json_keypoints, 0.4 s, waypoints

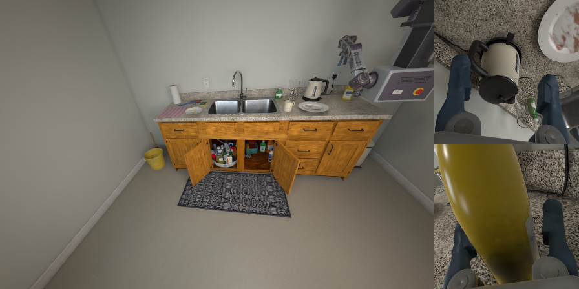R 544 -42 1001, 52 86 1, 86 -52 0, 72. L 462 156 1289, 1 0 -100, -58 82 0, 72. Base. Camera -1243 1044 1567, 79 18 -58, 16 -98 -9
{"right": {"points": [481.4, -144.2, 999.9, 504.2, -17.7, 1000.5, 582.9, -65.4, 1000.5]}, "left": {"points": [461.8, 155.6, 1409.1, 435.8, 193.3, 1289.0, 489.1, 118.3, 1289.2]}, "base": [0.0, 0.0, 0.000]}

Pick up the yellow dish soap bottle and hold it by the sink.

{"right": {"points": [481.4, -144.2, 1000.0, 517.0, -25.5, 1000.5, 570.1, -57.6, 1000.5]}, "left": {"points": [461.9, 155.7, 1409.3, 435.9, 193.4, 1289.2, 489.2, 118.5, 1289.4]}, "base": [-0.2, 0.0, 0.000]}
